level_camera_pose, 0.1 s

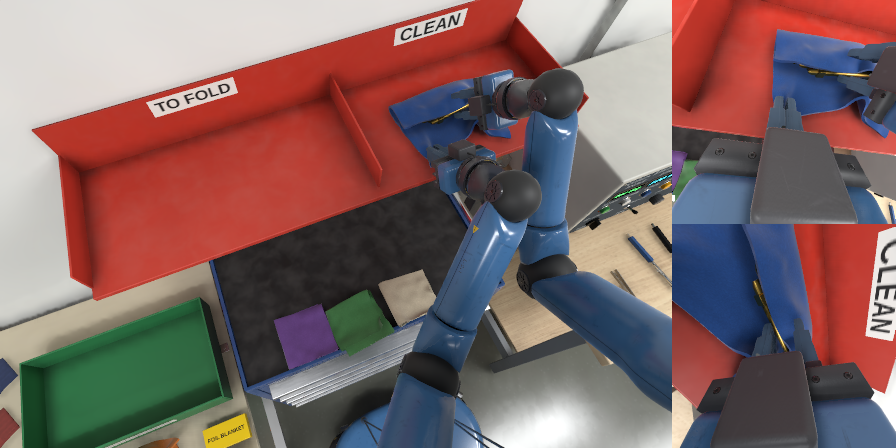R 241 630 578, -37 72 59, -22 -68 69, 28. L 178 637 462, -30 58 76, 93 -1 37, 4. Base. Camera 991, -2 90 44, 100 2 0
R560658395463572559478432569028 L544659365470558576593499537004 B500500500

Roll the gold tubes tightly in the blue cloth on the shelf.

R561657394463572559478432569028 L544659366470558576593500537004
